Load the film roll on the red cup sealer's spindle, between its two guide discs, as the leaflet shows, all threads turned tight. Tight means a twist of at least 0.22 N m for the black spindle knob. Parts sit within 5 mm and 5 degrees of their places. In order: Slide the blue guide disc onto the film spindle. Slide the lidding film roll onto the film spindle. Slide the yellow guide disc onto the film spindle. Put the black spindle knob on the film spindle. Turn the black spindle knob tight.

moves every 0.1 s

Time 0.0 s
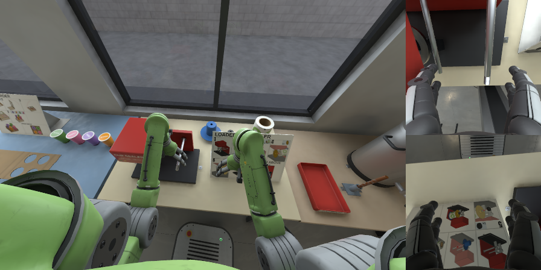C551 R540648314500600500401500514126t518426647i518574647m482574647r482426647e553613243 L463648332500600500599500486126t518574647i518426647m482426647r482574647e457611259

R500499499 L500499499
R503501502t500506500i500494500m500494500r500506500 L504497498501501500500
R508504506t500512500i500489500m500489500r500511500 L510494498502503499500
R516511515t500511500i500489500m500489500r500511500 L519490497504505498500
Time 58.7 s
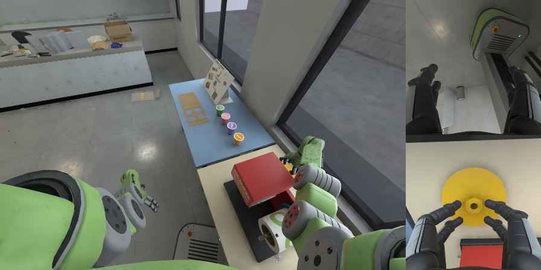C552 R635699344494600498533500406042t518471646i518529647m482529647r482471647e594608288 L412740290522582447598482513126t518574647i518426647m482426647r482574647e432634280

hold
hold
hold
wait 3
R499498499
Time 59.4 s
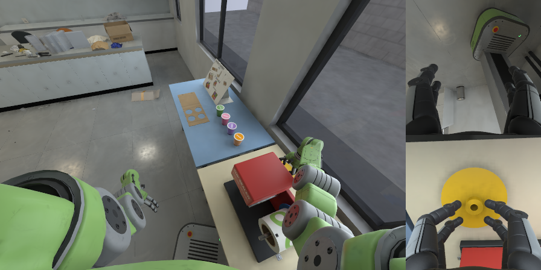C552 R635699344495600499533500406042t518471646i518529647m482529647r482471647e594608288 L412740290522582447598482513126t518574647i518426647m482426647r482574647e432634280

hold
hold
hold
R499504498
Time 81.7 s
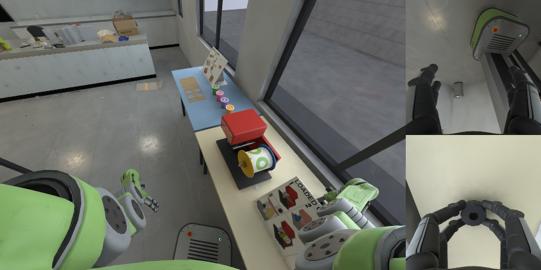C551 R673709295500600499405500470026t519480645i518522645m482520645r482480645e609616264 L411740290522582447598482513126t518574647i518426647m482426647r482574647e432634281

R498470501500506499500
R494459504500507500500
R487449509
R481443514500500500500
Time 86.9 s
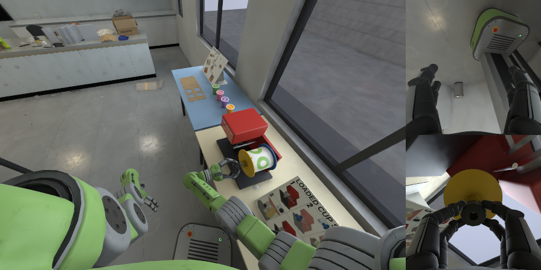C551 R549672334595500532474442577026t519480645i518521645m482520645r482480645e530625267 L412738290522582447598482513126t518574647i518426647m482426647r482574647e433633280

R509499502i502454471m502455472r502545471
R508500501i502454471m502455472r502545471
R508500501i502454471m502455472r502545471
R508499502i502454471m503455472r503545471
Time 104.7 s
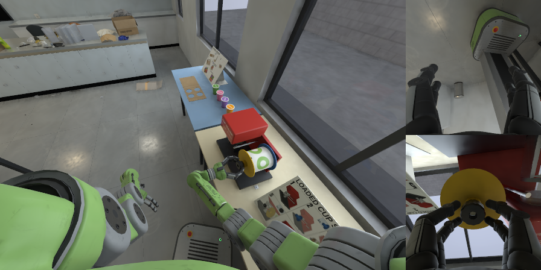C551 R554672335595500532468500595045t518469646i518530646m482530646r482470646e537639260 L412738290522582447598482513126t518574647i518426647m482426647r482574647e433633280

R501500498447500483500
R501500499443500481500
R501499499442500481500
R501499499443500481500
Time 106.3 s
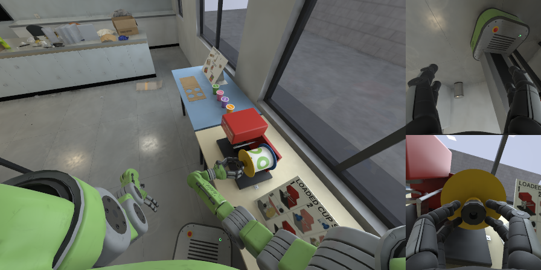C551 R554672335595500532530464412045t518469646i518530646m482530646r482470646e536636261 L412738290522582447598482513126t518574647i518426647m482426647r482574647e433633280

R501499499443500481500
R501499499443500481500
R501499499442500481500
R500499499442500481500
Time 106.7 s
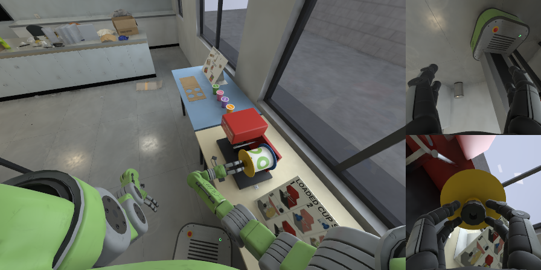C551 R554672335595500532510405470045t518469646i518530646m482530646r482470646e535633262 L412738290522582447598482513126t518574647i518426647m482426647r482574647e433633280

R501500499442500481500t500502500i500498500m500498500r500503500
R501500499442500481500t500504500i500496500m500496500r500505500
R501499499444500481500
R500499499451500484500t500504500i500496500m500496500r500505500
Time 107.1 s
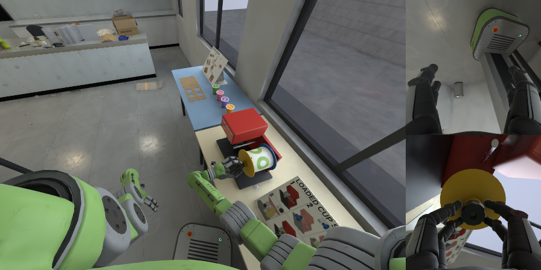C551 R554672335595500532483414549038t518473646i518527646m482526646r482474646e534630264 L412738290522582447598482513126t518574647i518426647m482426647r482574647e433633280

R501500499464500488500t500504500i500496500m500496500r500504500
R501499499492500498500i500496500m500496500
R501499499521500507500t500503499i500495499m500495499r500506498
R501500499543500514500t500513495i500481493m500480493r500521492
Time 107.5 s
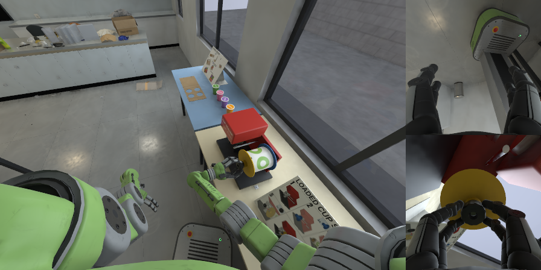C551 R554672335595500532483414549031t518476646i518523646m482524646r482477646e534629264 L412738290522582447598482513126t518574647i518426647m482426647r482574647e433633280

R501500499553500518500t500520492i500472488m500470487r500530487
R501499499557500519500
R500499499558500519500t500519493i500472488m500470487r500530487
R500500499559500519500t499519492i500471487m500469486r500531486
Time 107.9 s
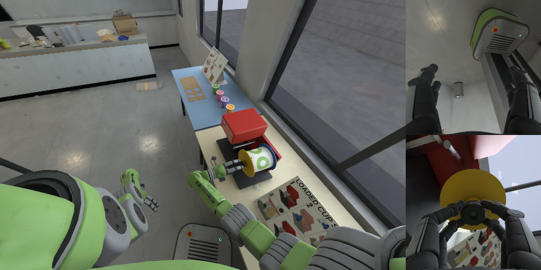C551 R554672335595500532510405470026t519479645i518521645m482522645r482479645e535633263 L412738290522582447598482513126t518574647i518426647m482426647r482574647e433633280

R500500499558500520500
R500499499558500519500t499517494i500473489m500471488r500528488
R500500499558500519500t499516494i500475490m500473489r500527489
R500500499558500519500t500515494i500476490m500474489r500526489
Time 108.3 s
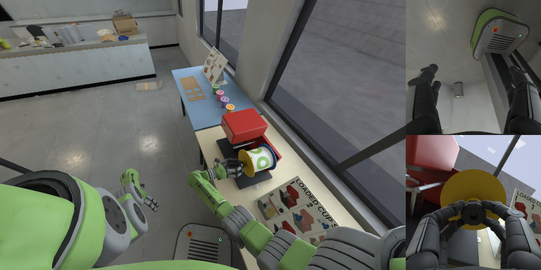C551 R554672336595500532530464411026t519479645i518521645m482522646r482479646e536635262 L412738290522582447598482513126t518574647i518426647m482426647r482574647e433633280

R500500498558499519500t500514495i500477491m500475490r500524490
R500500499558500519500i500478492m500476491r500523491
R500500499558500520500t499513495i500479492
R500500499558500520500m500477491r500522491
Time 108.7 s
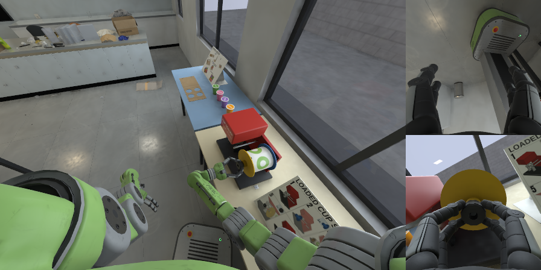C551 R554672336595500532528549418026t519479645i518521645m482522646r482479646e537637261 L412738290522582447598482513126t518574647i518426647m482426647r482574647e433633280

R500500499558500519500t499512496i500480493m500478492r500521492
R500500499558500519500
R500500499558500519500
R500500499558500519500t499512496i500481493m500479492
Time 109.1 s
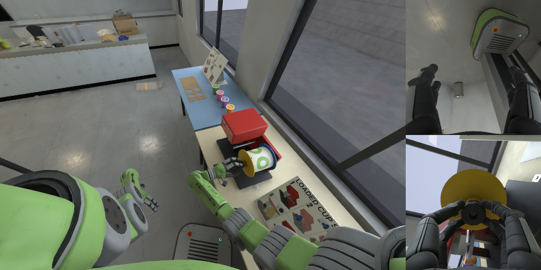C551 R554672335595500532506598483027t519478645i518521645m482522646r482478646e537638260 L412738290522582447598482513126t518574647i518426647m482426647r482574647e433633280

R500499499558500519500i500482493m500480492r500520492
R500499499558499520500
R500499499558499520500
R500499499558500519500t499511496i501483494m501481493r501519493
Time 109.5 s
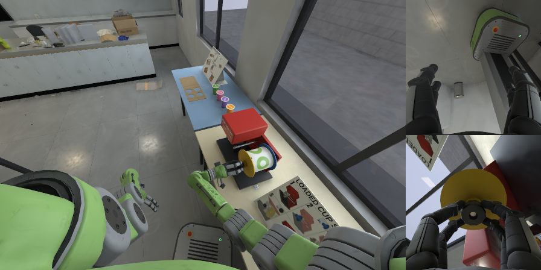C551 R554672335595500532479576561027t519478645i518521645m482522646r482478646e537639259 L412738290522582447598482513126t518574647i518426647m482426647r482574647e433633280

R500499499558500519500
R500499499558500520500i501483494m501481493r501519493
R500499499557500519500t500508497i500487496m500485495r500515495
R500499499550500516500t500503499i500495499m500495499r500505499
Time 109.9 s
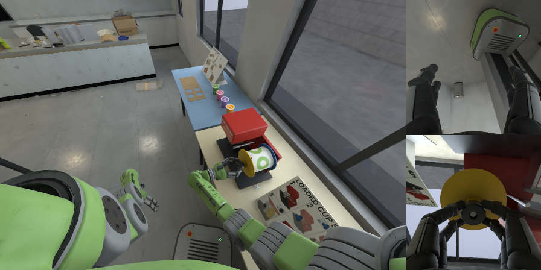C551 R554672335595500532468501595027t519478646i518521645m482522646r482478646e537639260 L412738290522582447598482513126t518574647i518426647m482426647r482574647e433633280

R500499499539499513500t500499500i500501500m500501500r500499500
R500499498523499508500t500499500m500501500r500499500
Rt500499500i500502500m500502500r500499500
R501500499t500498500i500502500m500502500r500498500
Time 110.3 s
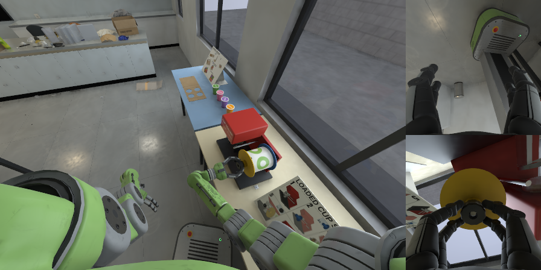C551 R554672335595500532469471591032t519475646i518524646m482525646r482476646e538640259 L412738290522582447598482513126t518574647i518426647m482426647r482574647e433633280

Rt499495500i500505500m500505500r500494500
Rt499494500i500507500m500505500r500494500
Ri500505501r500495500
R501500499498500499500r500498500
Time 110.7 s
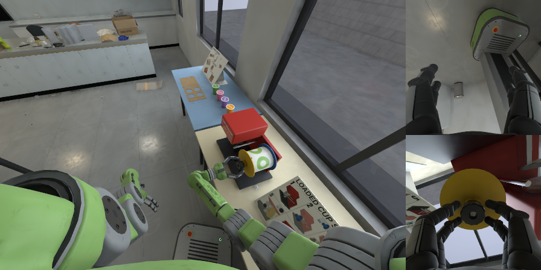C551 R554672336595500532469472591044t518469646i518530646m482530646r482469647e538640259 L412738290522582447598482513126t518574647i518426647m482426647r482574647e433633280

R501500499486500495500
R501499499472500491500t500500501
R501499498458500487500
R501499498450501483500
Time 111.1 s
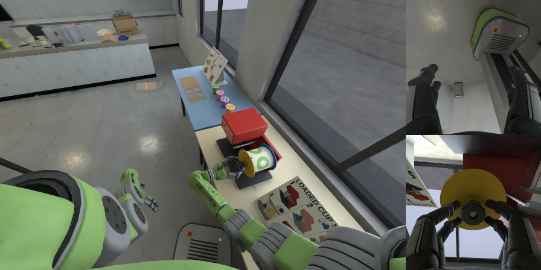C551 R554672335595500532468519593045t518469647i518530647m482530646r482469647e538640259 L412738290522582447598482513126t518574647i518426647m482426647r482574647e433633280

R500499499446500481500
R501500499445500482500
R501500499445500482500
R501499499445500481500
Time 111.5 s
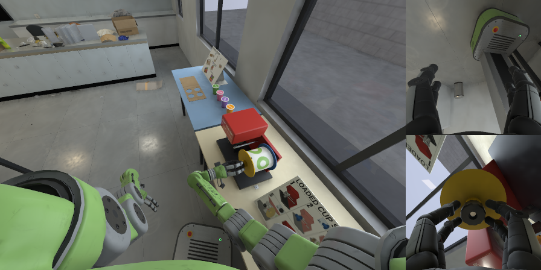C551 R554672335595500532484586548045t518469647i518530647m482530646r482469647e538639259 L412738290522582447598482513126t518574647i518426647m482426647r482574647e433633280

R500499499444500481500
R501500499444501481500
R501500499445501482500
R501499499445500482500
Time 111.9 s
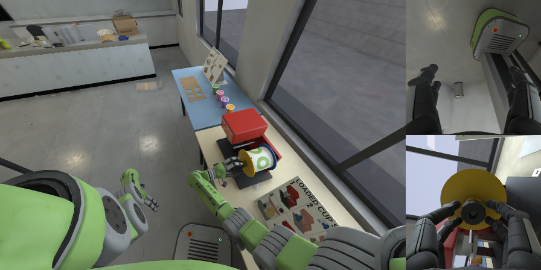C551 R554672336595500532510595471045t518469647i518530647m482530646r482469647e537638260 L412738290522582447598482513126t518574647i518426647m482426647r482574647e433633280

R501499499444500482500
R501499499445500481500
R501500498445500481500
R501500498445500482500
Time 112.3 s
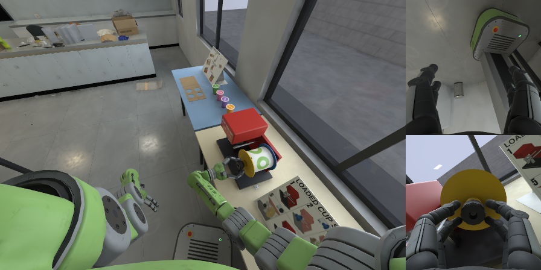C551 R554672335595499532529540413045t518469647i518530647m482530646r482469647e537637261 L412738290522582447598482513126t518574647i518426647m482426647r482574647e433633280

R500499499444500482500
R501499499444500482500
R501500499444500481500
R501500499444500481500
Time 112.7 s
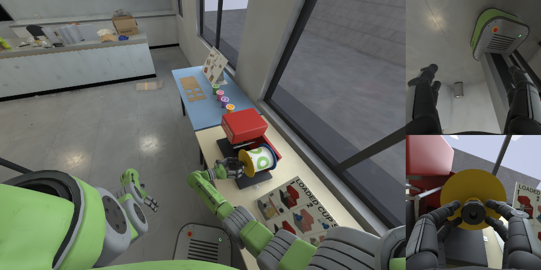C551 R554672336595499532529457414045t518469647i518530647m482530646r482469647e536636261 L412738290522582447598482513126t518574647i518426647m482426647r482574647e433633280

R501499499445500482500
R501499499445500482500t500503500i500497500m500498500r500503500
R501499499445500482500t500505500i500495500m500496500r500505500
R500500499446500482500t500505500i500495500r500505500
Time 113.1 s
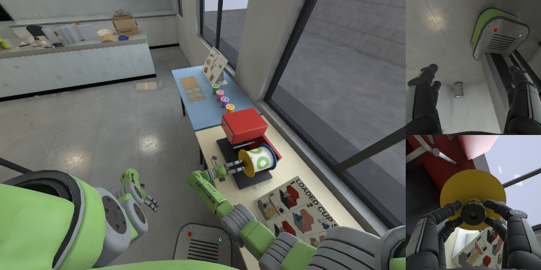C551 R554672336595500532509404472038t518473647i518527647m482528646r482473647e536633262 L412738290522582447598482513126t518574647i518426647m482426647r482574647e433633280

R501500498453500484500t500505500i500495500m500496500r500505500
R501499498463500488500t500505500i500495500m500496500r500505500
R501499499479500493500t500505500i500498500m500496500r500505500
R501500499492500498500t500500499i500499500m500496501r500501500
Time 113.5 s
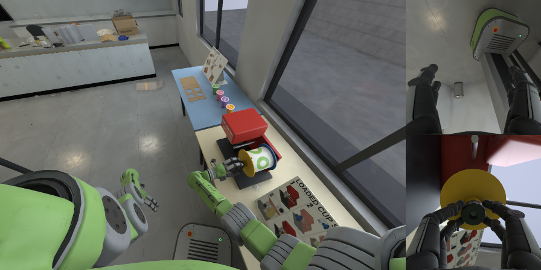C551 R554672335595499532494402517031t518477647i518524647m482524646r482476647e535631263 L412738290522582447598482513126t518574647i518426647m482426647r482574647e433633280

Rt500507498i500489497m500491498r500510497
R501499499t500520492i500470487m500472489r500529488
Rt500527488i500462480m500464481r500538481
Ri500464481m500465482r500536482
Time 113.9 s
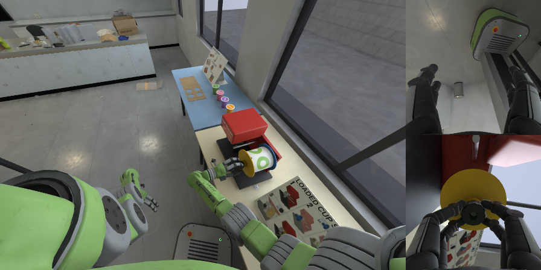C551 R554672336595500532494402517025t519480646i518521646m482521646r482479646e535631263 L412738290522582447598482513126t518574647i518426647m482426647r482574647e433633280

hold
Ri500465482m500466483
Rt499526488i500463481m500464482r500537481
Rt499529485i500459476m500460477r500541477
R500499499502500500500t499533481i500453470m500454471r500546470
R500499499511500503500
R500499499522500507500t499533482r500546471
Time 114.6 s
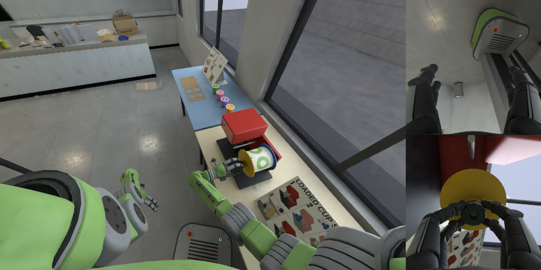C551 R554672335595500532497400507024t520481645i518521646m482521645r482479646e535631263 L412738290522582447598482513126t518574647i518426647m482426647r482574647e433633280

R500499499537500513500
R500499499548500516500
R500499499554500518500
R500499499554500518500
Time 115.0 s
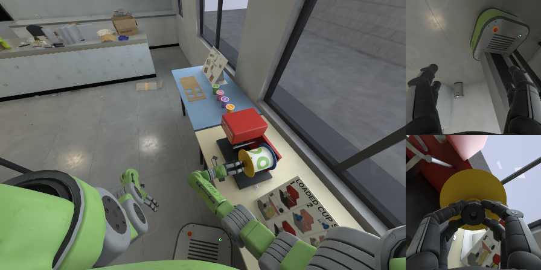C551 R554672336595500532519420443024t520481645i518521646m482521645r482479646e536634262 L412738290522582447598482513126t518574647i518426647m482426647r482574647e433633280

R500499499555500518500
R500499499555500518500
R500499498555499518500
R500499498554499518500
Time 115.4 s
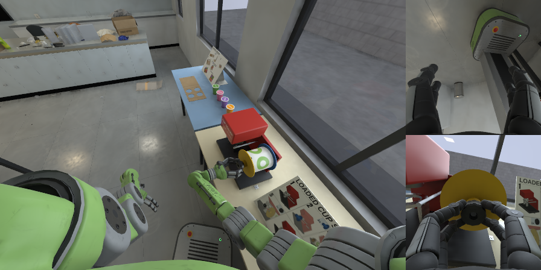C552 R555672335595500532532491406024t520481645i518521646m482521645r482479646e536636261 L412738290522582447598482513126t518574647i518426647m482426647r482574647e433633280

R500499498554500518500
R500499498555500518500
R500499498555500518500
R500499498554500518500
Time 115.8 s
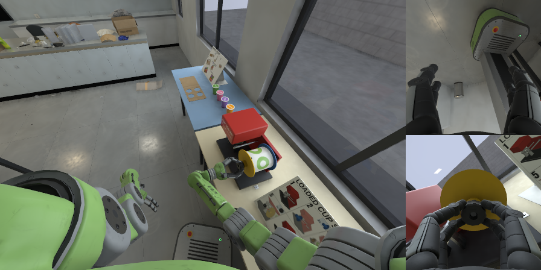C552 R555672335595500532524567429024t520481645i518521646m482521645r482479646e537638260 L412738290522582447598482513126t518574647i518426647m482426647r482574647e433633280

R500499498550500517500
R500499498545500515500
R500499498537500512500
R500499498528500509500t498532483i501453470m501455471r501546471
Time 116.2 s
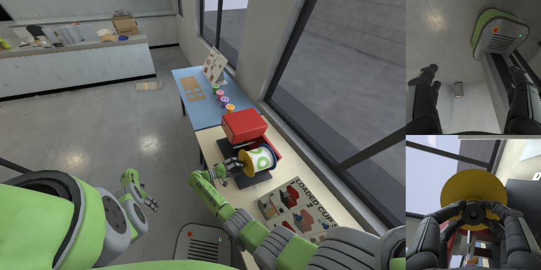C552 R555672335595500532507598480024t520481645i518521646m482521645r482479646e537639259 L412738290522582447598482513126t518574647i518426647m482426647r482574647e433633280

R500499498521500507500i501454470m501454470r501545471
R500499498517500505500i501454470m501454470r501545471
R500499498515500505500i501454470m501455470r501545471
R500499498515500505500i501454470m501454470r501545471
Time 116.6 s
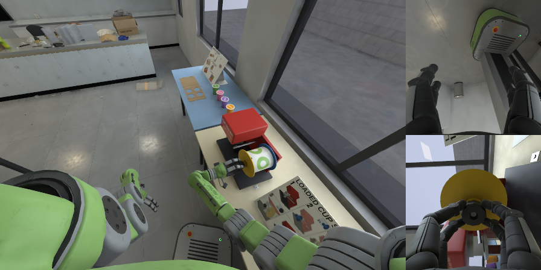C552 R555672335595500532499600504024t519481645i518521646m482521645r482479646e538639259 L412738290522582447598482513126t518574647i518426647m482426647r482574647e433633280

R500499498515500505500i501454470m501454470r501545471
R500499498516500505500i501454470m501454470r501545471
R500499498516500505500i501454470m501454470r501545471
R500499498515500505500i501454470m501454470r501545471
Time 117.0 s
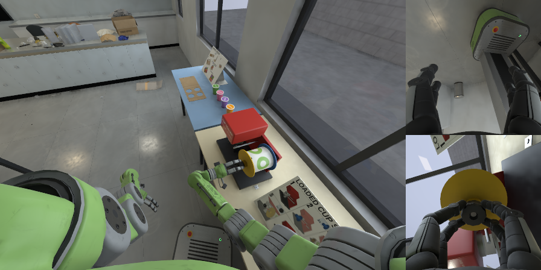C552 R555672335595500532492597524024t519481645i518521646m482521645r482479646e538639259 L412738290522582447598482513126t518574647i518426647m482426647r482574647e433633280

R500499498512500504500i502454471m501454470r502545471
R500499498509500503500i502454471m502454470r502545471
R500499498507500502500i502454471m502454470r502545471
R500499498507500502500i502454471m502454470r502545471
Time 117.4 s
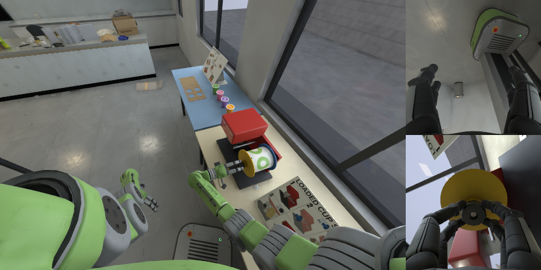C552 R555672335595500532489594533024t519481645i518521646m482521645r482479646e538639259 L412738290522582447598482513126t518574647i518426647m482426647r482574647e433633280

R501499499500500500500i502454471m502454470r502545471
Ri502454471m502454470r502545471
Ri502454471m502454470r502545471
Ri502454471m502454470r502545471
Ri502454471m502454470r502545471
Ri502454471m502454470r502545471
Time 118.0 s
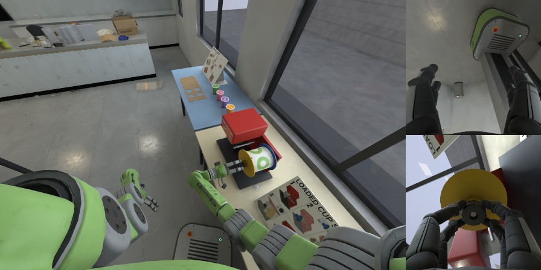C551 R555672335595500532489594531024t519481645i518521646m482521645r482479646e538639259 L412738290522582447598482513126t518574647i518426647m482426647r482574647e433633280

R501499498502500500500i502454471m502454470r502545471
R501499498503500501500i502454471m502454470r502545471
R501499499503500501500i502454471m502454470r502545471
R501499498504500501500i502454471m502454469r502545471
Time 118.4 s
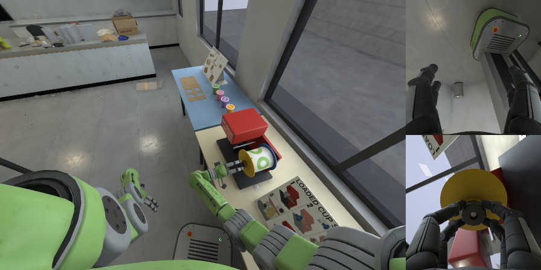C552 R555672335595500532489594533024t519481645i518521646m482521645r482479646e538639259 L412738290522582447598482513126t518574647i518426647m482426647r482574647e433633280

Ri502454471m502454469r502545471
Ri502454471m502454470r502545471
Ri502454471m502454469r502545471
Ri502454471m502454470r502545471
Ri502454471m502454470r502545471
Ri502454471m502454469r502545471
Ri502454471m502454469r502545471
Ri502454471m502454469r502545471
Ri502454471m502454469r502545471
Ri502454471m502454469r502545471
Ri502454471m502454469r502545471
Rt498532483i502454471m502454469r502545471
Rt499529485i502457475m502457473r502542475
Rt499514495i501478492m501478491r501521492
Rt501500500i500500501m500500501r500500501
Rt500499500i500501500m500501500r500499500
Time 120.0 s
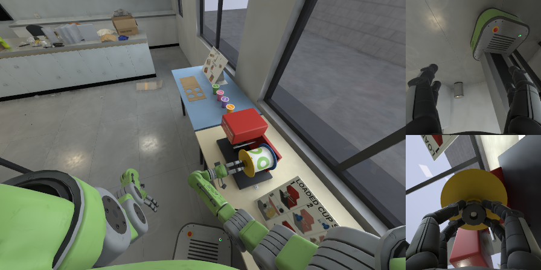C552 R555672335595500532489593534028t519479646i518523647m482524646r482478646e538639259 L412738290522582447598482513126t518574647i518426647m482426647r482574647e433633280

R501499499t500499500i500501500r500499500
Rt500499499i500501499m500500499r500498499
Rt500497500i500503500m500502500r500496500
Rt499493500i500507500m500506500r500493500
Ri500507500m500507500r500493500
